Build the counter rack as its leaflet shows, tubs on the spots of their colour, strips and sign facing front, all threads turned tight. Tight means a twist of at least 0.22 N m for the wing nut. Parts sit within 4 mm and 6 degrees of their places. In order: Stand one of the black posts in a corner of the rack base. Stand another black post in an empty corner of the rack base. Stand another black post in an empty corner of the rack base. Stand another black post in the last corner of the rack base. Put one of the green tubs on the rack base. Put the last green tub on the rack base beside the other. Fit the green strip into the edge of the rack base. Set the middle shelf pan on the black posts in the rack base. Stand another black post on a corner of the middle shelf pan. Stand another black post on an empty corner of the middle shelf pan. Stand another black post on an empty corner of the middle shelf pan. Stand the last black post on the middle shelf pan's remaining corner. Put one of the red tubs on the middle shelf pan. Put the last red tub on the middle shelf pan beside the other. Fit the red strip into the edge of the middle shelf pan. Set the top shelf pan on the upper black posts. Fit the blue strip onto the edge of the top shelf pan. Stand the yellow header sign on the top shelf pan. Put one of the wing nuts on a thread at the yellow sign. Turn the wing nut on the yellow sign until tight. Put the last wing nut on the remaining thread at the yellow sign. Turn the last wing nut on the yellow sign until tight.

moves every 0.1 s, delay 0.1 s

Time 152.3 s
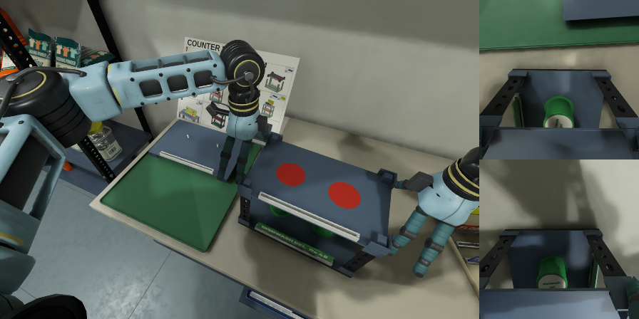C549 R581600296493600503454500411112t519408615i519592616m481570630r481416622e627544230 L506599340507600496547501588112t519591615i519408615m481423626r481577625e431547314 E512549

hold
L507500495
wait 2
R502497498t500529515i500464515m500485501r500526509 L498498499m500500499r500500501
R511493493t500538516i500462515r500530509 L491493504500499500500m500501500r500501500
R519479489500499499500m500485501 L483481507m500500501r500500499
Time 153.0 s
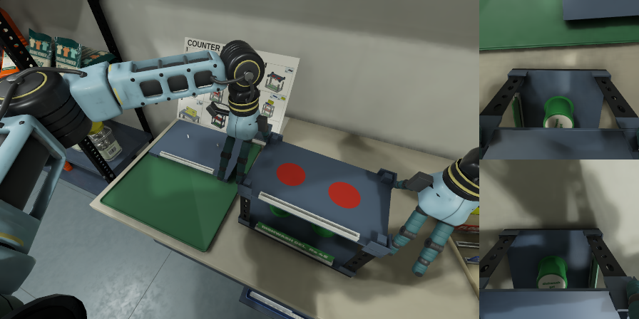C549 R581600297492600504454500411112t519413619i519586620m481569630r481417623e627545230 L506600340507600495547501588112t519592615i519408615m481423626r481577625e431547314 E512549

R527469486499496498500t500519503i500483502m500487500r500517502 L475469508m500499500r500500499
R536475483498486494500t500514501i500486501m500488500r500513500 L461467501t500490508i500510508m500504502r500496502
R545490481497476491500t500513500i500487500m500488500r500512500 L446473493500499500500t500483511i500517512m500508503r500493504
R551508480496468488500t500512500i500487500m500488500r500512500 L432484485500498500500t500481512i500520513m500508504r500491505e442495476
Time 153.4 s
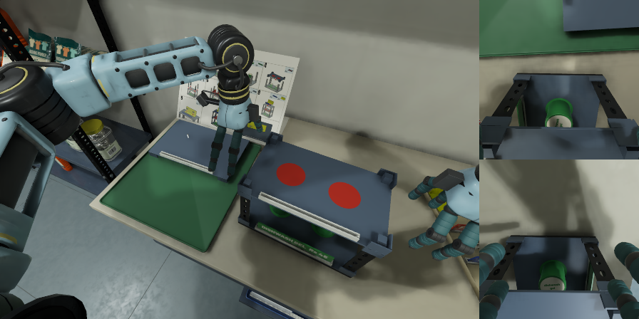C549 R588593293494600503457500410086t519450631i519552631m481550631r481447631e628545224 L500593342507600496546501589112t519590617i519409616m481424627r481577625e426545313 E512549

R554519479496464486500t500512500i500488500m500488500r500512500 L424494480t500486508i500516509m500507503r500493504
R554525478498462484500t500512500i500488500m500488500r500512500 L420500477499497501500t500491505i500511506r500495503
R555527478499462484500t500512500i500488500m500488500r500512500 L420503475t500495503i500507503
R555528478501461484500t500512500i500488500m500488500r500512500 L420503474499497501500t500497501r500498501
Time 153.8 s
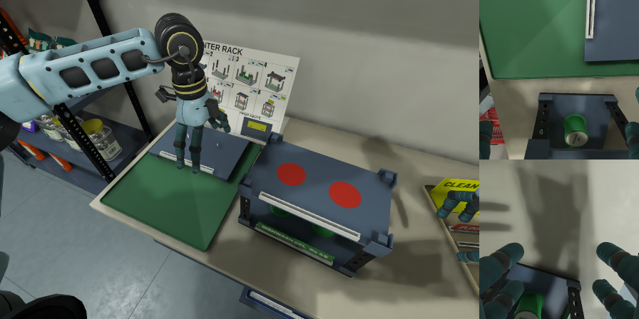C549 R607598287507600500496501400052t519467631i519536631m481535631r481463631e628550213 L476589337508600497544500590112t519569630i519430630m481432631r481568630e403544301 E512549

R555528478502461484500t500512500i500488500m500488500r500512500e490520454 L420504474i500503501
R556528477504461484500t500512500i500488500m500488500r500512500e485522449 L420504474499498501500t500499500m500501500
R556527477506461485500t500505500i500488500m500489500r500512500e480523445 L419505474499498501500
R556527477507462486500t500505500i500495500m500495500r500505500e475522443 L420504474499497501500
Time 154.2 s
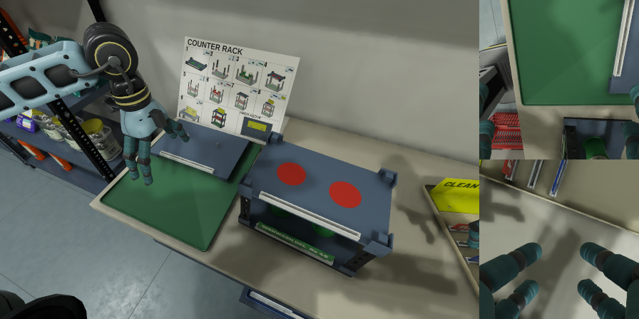C549 R622605282519598507531501405027t519480631i519523631m481523631r481475631e626554202 L455590331508600497542499591112t519567631i519433631m481433631r481567631e390547288 E512549

R556528477508462486500i500495500m500496500r500505500 L422505474
R556528476510462487500t500503499i500497499m500497499r500503499 L428504477499498500500
R557529476511461488500t500505498i500491497m500491497r500509497 L437504479499498501500
R558529476512461489500t499500500i500499500m500499500r500503500e472510463 L451503484
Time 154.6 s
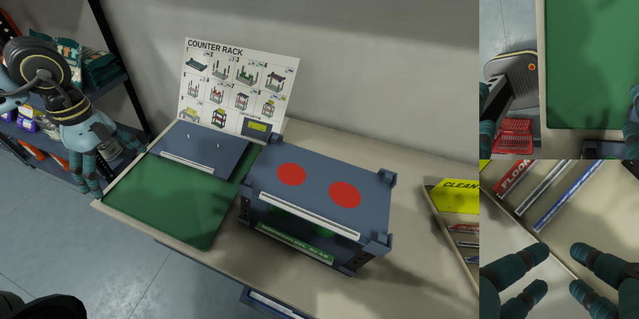C549 R639614276525594524566501425015t519485631i519516631m481516631r481482631e618561187 L432591324508600497539499592112t519567631i519434631m481434631r481566631e379550268 E512549

R558528477513462490500t500499501e478510474 L465502488
R554525478513465491500e485512485 L479501493500499501500
R549522480512469493500e491512493
R539517484510476495500
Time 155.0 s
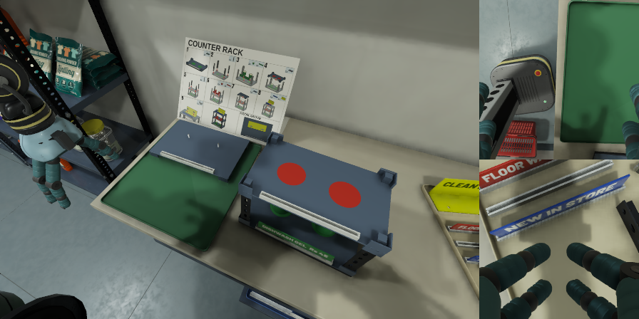C549 R655623270519588544590502457013t519485631i519514631m481514631r481485631e612564178 L419592320508600497538500592112t519567631i519434631m481434631r481566631e377551257 E512549

R529512488508483496500
R517507493505490497500
hold
hold
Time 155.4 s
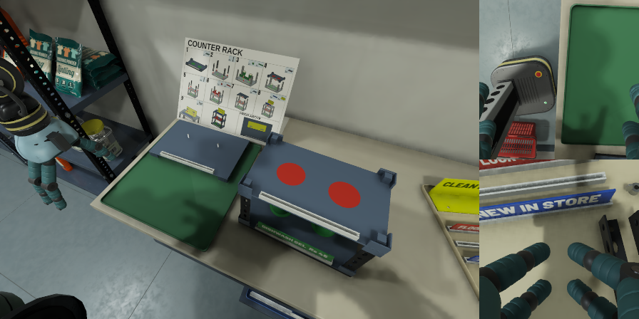C549 R665627266512582555598501478014t519485631i519515631m481515631r481485631e611567178 L418592320508600497538500593112t519567631i519434631m481434631r481566631e376551256 E512549

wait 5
L499500500
hold
R499500500
L499500500
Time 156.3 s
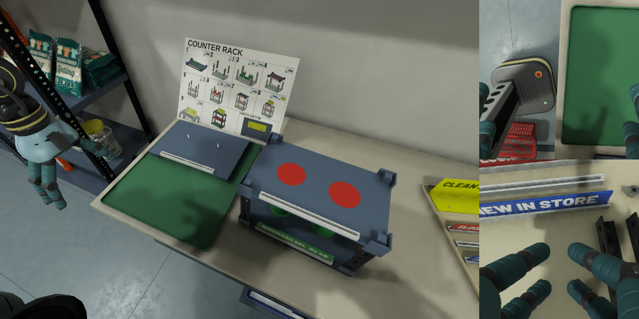C549 R666628266512582556598500480014t519485631i519515631m481515631r481485631e611567178 L418592320508600497538500593112t519567631i519434631m481434631r481566631e376551256 E512549

hold
R499499499
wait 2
R499497499 L499498499
R500491500e500491500 L499491499e500493500
R500482500e500482500 L499482499e500484500
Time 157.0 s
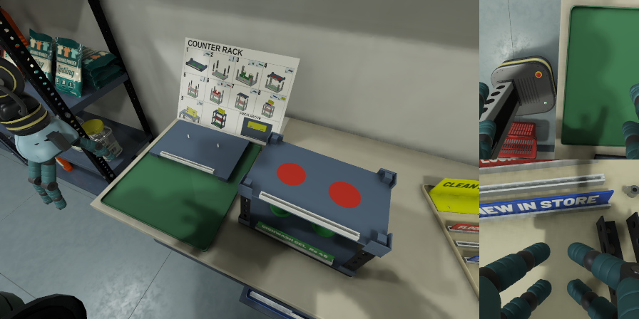C549 R666627266512582556598500480014t519485631i519515631m481515631r481485631e611567178 L418592320508600497538500593112t519567631i519434631m481434631r481566631e376551256 E512549

R500474500e500474500 L500474499e500475500
R499472499e500471500 L500472499e500472500
R499476499e500476500 L500476499e500476500
R499484499e500484500
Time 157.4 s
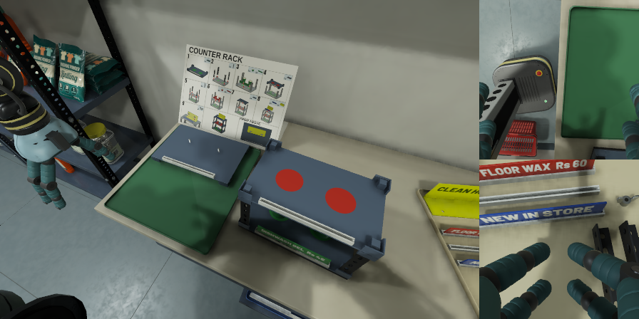C549 R666627266512582556598500480014t519485631i519515631m481515631r481485631e611568178 L418592320508600497538500593112t519567631i519434631m481434631r481566631e376553256 E512549

hold
hold
hold
hold
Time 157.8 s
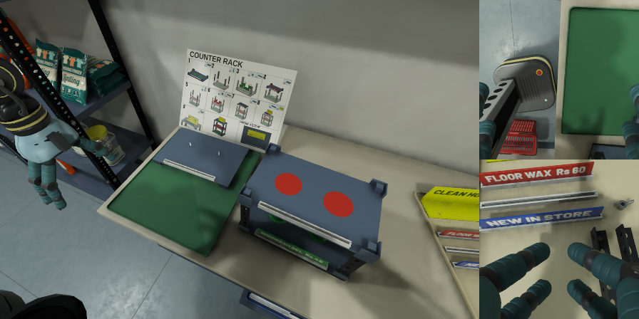C549 R666628266512582556598500480014t519485631i519515631m481515631r481485631e611567178 L418592320508600497538500593112t519567631i519434631m481434631r481566631e376551256 E512549

B500499500
B498492503
B494479507
B489464512
B486453515
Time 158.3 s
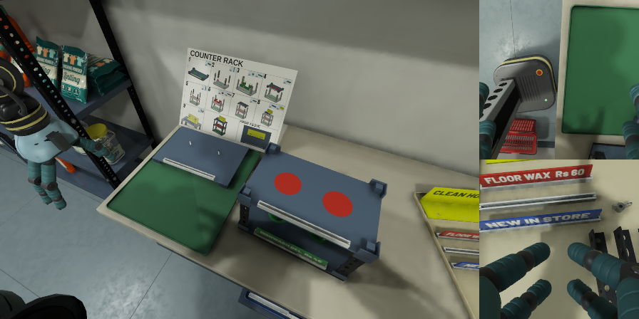C549 R667626266512582556598499480014t519485631i519515631m481515631r481485631e615567176 L419593319508600496538500593112t519567631i519434631m481434631r481566631e381551253 E512549

R506503496 B484445518
B483441519
B483442519
B485447517
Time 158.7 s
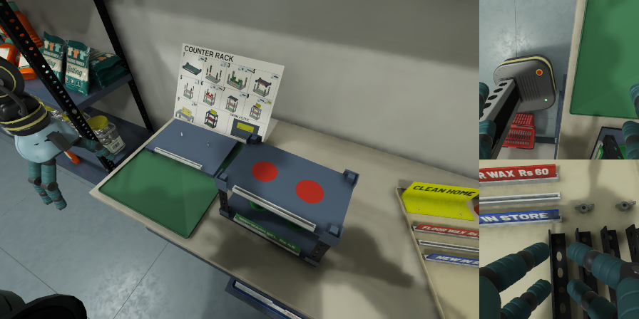C549 R666628266512582556598500480014t519485631i519515631m481515631r481485631e613567178 L418592320507600497538500593112t519567631i519434631m481434631r481566631e378552255 E512549

B488457515
B491469511
B495483506
hold
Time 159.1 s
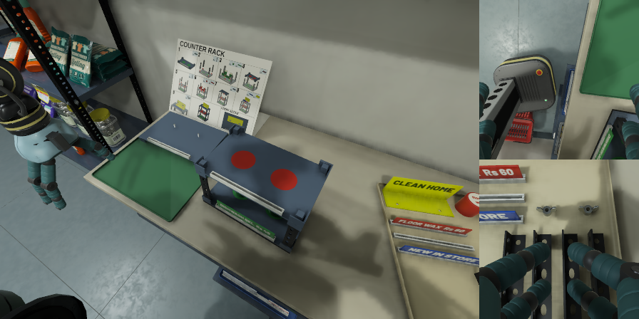C549 R665628267511582556598500480014t519485631i519515631m481515631r481485631e609567179 L417592320507600497538500593112t519567631i519434631m481434631r481566631e375552257 E512549

hold
hold
hold
hold
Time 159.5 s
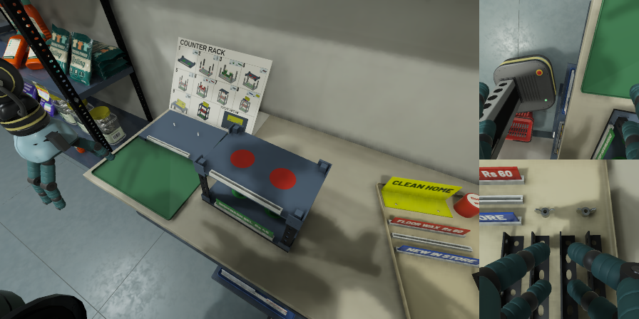C549 R666627266512582556598500480014t519485631i519515631m481515631r481485631e611567178 L418593320508600497538500593112t519567631i519434631m481434631r481566631e377551256 E512549

hold
hold
hold
hold
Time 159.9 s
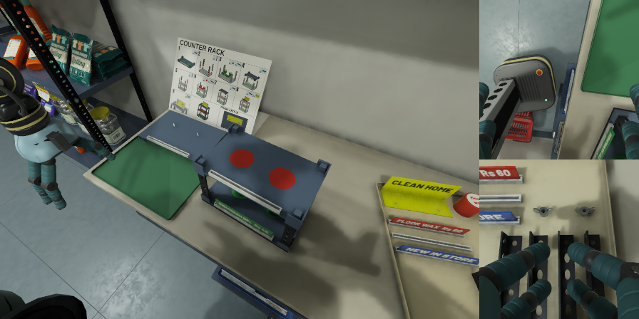C549 R666628266512582556598500480014t519485631i519515631m481515631r481485631e610567178 L418592320507600497538500593112t519567631i519434631m481434631r481566631e376551257 E512549

E491499
E466497
E432493
E399489
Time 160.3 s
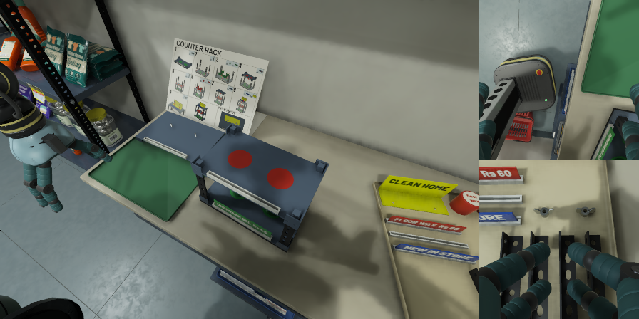C549 R664628272510582557599500483014t519485631i519515631m481515631r481485631e612567182 L415592317508600497535500594112t519567631i519434631m481434631r481566631e376552252 E510549

E378486
E373486
E387487
E416491
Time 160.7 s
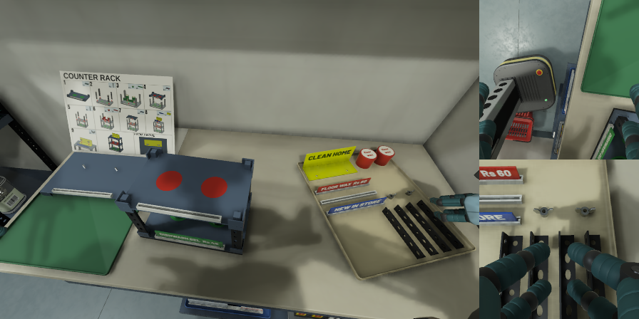C546 R630629337484582555596500527014t519485631i519515631m481515631r481485631e622568234 L386593270508600501491500600112t519567631i519434631m481434631r481566631e378553195 E485546

hold
hold
hold
hold
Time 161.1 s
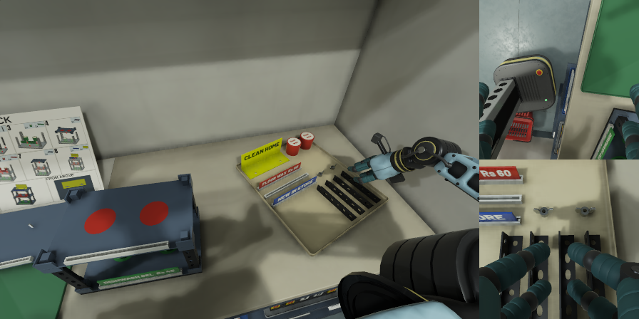C544 R594629369469582549585500553014t519485631i519515631m481515631r481485631e616569267 L379594236508600503463500593112t519567631i519434631m481434631r481566631e393553161 E469544

hold
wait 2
R504500502
R509500506
R517500511
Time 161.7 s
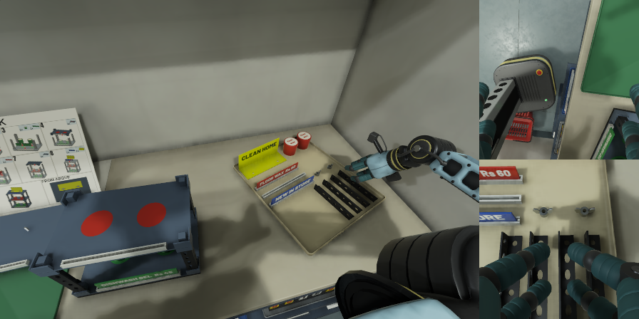C544 R594629370469582548584500554014t519485631i519515631m481515631r481485631e616569269 L379594235508600503462500593112t519567631i519434631m481434631r481566631e393553160 E468544

R523500515
R523500516
R519499513
R512499508
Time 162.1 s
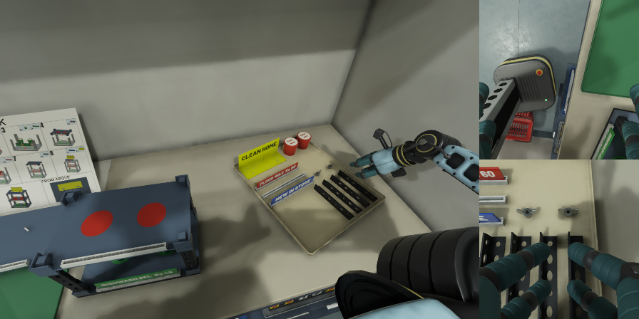C544 R601629375469582548584501554014t519485631i519515631m481515631r481485631e615569274 L379594235508600503462500593112t519567631i519434631m481434631r481566631e393553160 E468544

hold
hold
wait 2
R500503499
R500507499
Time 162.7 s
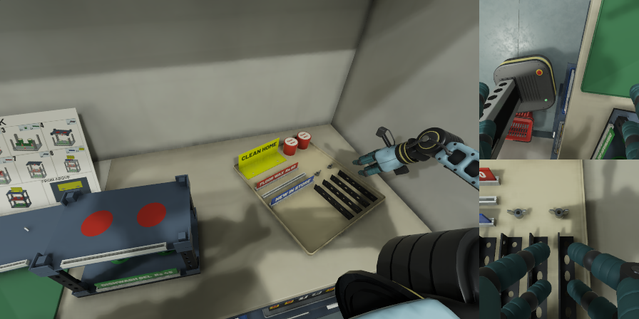C544 R602629376469582548584500554014t519485631i519515631m481515631r481485631e615568275 L379594235508600503462500593112t519567631i519434631m481434631r481566631e393553160 E468544

R500513499e498506502
R500520499
R500528499
R499533499
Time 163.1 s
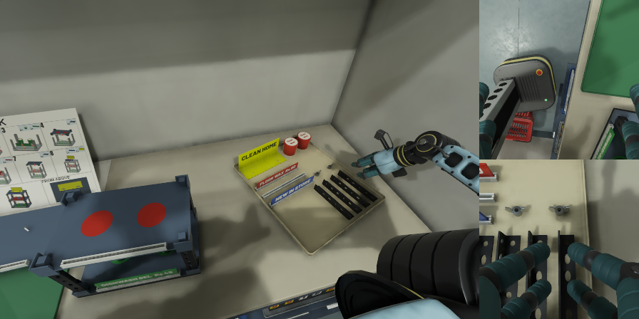C544 R602634376469582548584500554014t519485631i519515631m481515631r481485631e614570276 L379594235508600503462500593112t519567631i519434631m481434631r481566631e393553160 E468544

R500533499
R500530499
R500523499
R500517499
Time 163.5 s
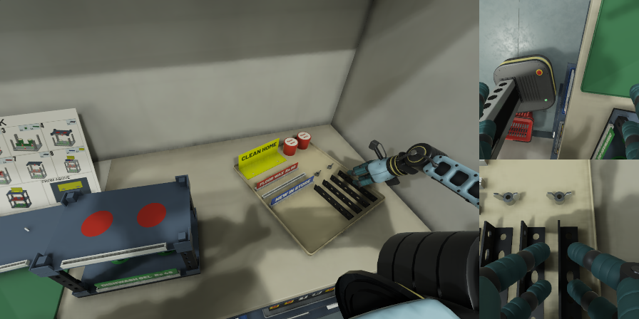C544 R602643376469582548584500554014t519485631i519515631m481515631r481485631e613572278 L379594235508600503462500593112t519567631i519434631m481434631r481566631e393553160 E468544

R500509499
hold
hold
hold
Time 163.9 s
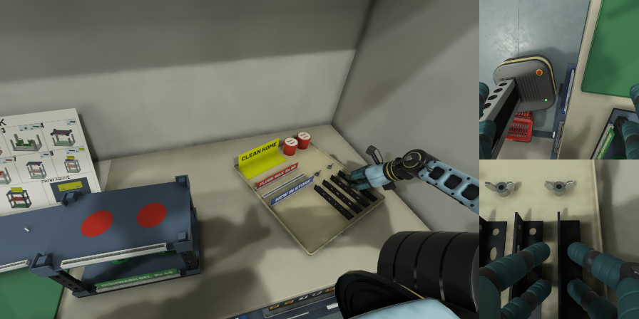C544 R602647376469582548584500554014t519485631i519515631m481515631r481485631e613573279 L379594235508600503462500593112t519567631i519434631m481434631r481566631e393553160 E468544

hold
Rm500487495r500513495
hold
Rm500487495r500513495
Rm500488494r500512494
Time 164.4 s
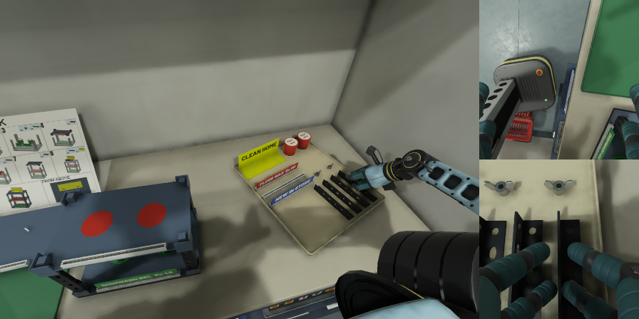C544 R602647376469582548584500554014t519485631i519515631m481508629r481492629e613573279 L379594235508600503462500593112t519567631i519434631m481434631r481566631e393553160 E468544

Rm500488494r500512494
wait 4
R500492499
R498482498500499499500e503496495
R491468497498495498500e504491494
R482458495495489496500e504487498
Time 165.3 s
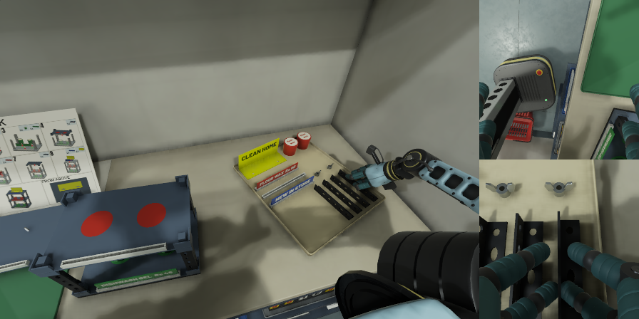C544 R602646376469582548584500554014t519485631i519515631m481507628r481493628e613572278 L379594235508600503462500593112t519567631i519434631m481434631r481566631e393553160 E468544

R467457491491480493500
R453462488488473489500
R443468486486467486500
R438473485486465484500
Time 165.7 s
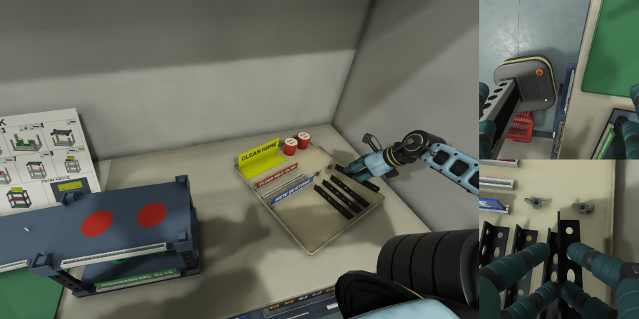C544 R594634374467587538575499567014t519485631i519515631m481507628r481493628e614568279 L379594235508600503462500593112t519567631i519434631m481434631r481566631e393553160 E468544

R436475484487464482500e491480536
R435475483489463481500e487482540
R435475483491463480500e484483541
R435475482493463479500
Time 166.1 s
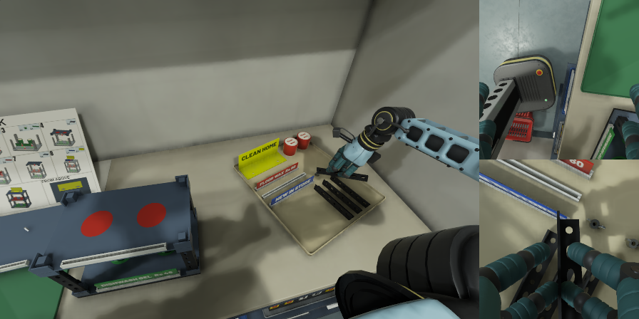C544 R573625368477596512541499591014t519485631i519515631m481507628r481493628e611560292 L379594235508600503462500593112t519567631i519434631m481434631r481566631e393553160 E468544

R435476482495463479500
R435476481497463479500
R436476481499463479500
R436476481501464478500
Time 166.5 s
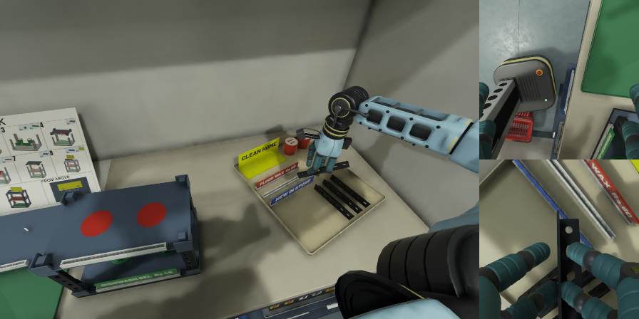C544 R557619364494600502508498600014t519485631i519515631m481507628r481493628e606555302 L379594235508600503462500593112t519567631i519434631m481434631r481566631e393553160 E468544

R436477481504464479500e456475544
R436477480506464479500
R437477480508464480500
R438477480510464481500
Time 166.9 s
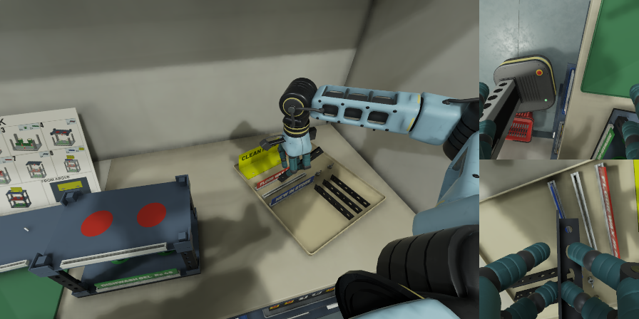C544 R537612358515599507470498595014t519485631i519515631m481507628r481493628e594549315 L379594235508600503462500593112t519567631i519434631m481434631r481566631e394553160 E468544

R438477480512464483500
R438477479513464484500
R439477479515464485500e440475519
R439478479516464486500
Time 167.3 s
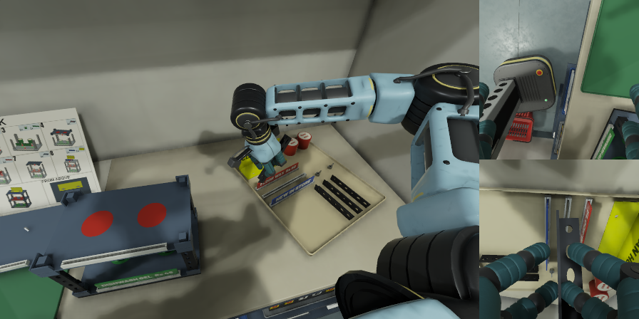C544 R519605353528592526436498577014t519485631i519515631m481507628r481493628e577541325 L379594234508600503462500593112t519567631i519434631m481434631r481566631e394553160 E468544

R439478480517464488500
R440478480518464490500
R441478480519463492500
R442478480520463494500
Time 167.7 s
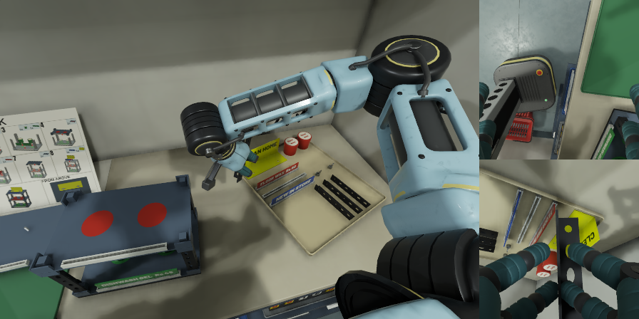C544 R500598348526581552412498547014t519485631i519515631m481507628r481493628e559534329 L379594234508600503462500593112t519567631i519434631m481434631r481566631e394553160 E468544

R442478480521463496500
R443479481521464499500
R447484482520466500500
R454490484517470502500
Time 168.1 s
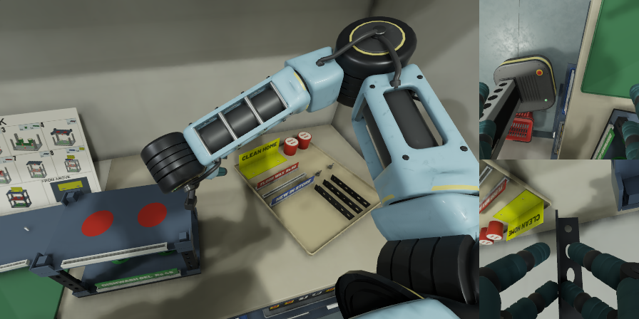C544 R481591343506566574401498510014t519485631i519515631m481507628r481493628e545529328 L379594234508600503462500593112t519567631i519434631m481434631r481566631e394553160 E468544

R468501489513479502500
R481510493508487502500
R492512497
hold
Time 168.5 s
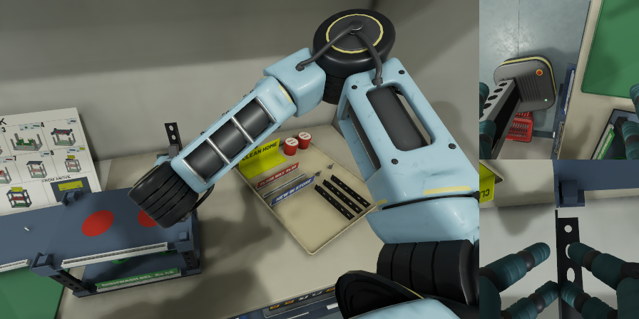C544 R468590339485554583401497484014t519485631i519515631m481507628r481493628e538528327 L379594235508600503462500593112t519567631i519434631m481434631r481566631e394553160 E468544

hold
hold
hold
hold
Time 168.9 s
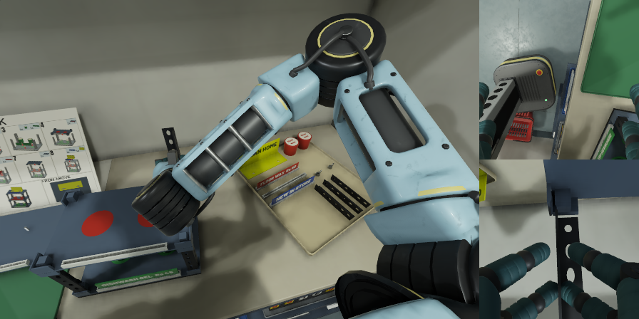C544 R467592339483553583402497481014t519485631i519515631m481507628r481493628e537529327 L379594235508600503462500593112t519567631i519434631m481434631r481566631e394553160 E468544

hold
R503500500
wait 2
R503499500
hold
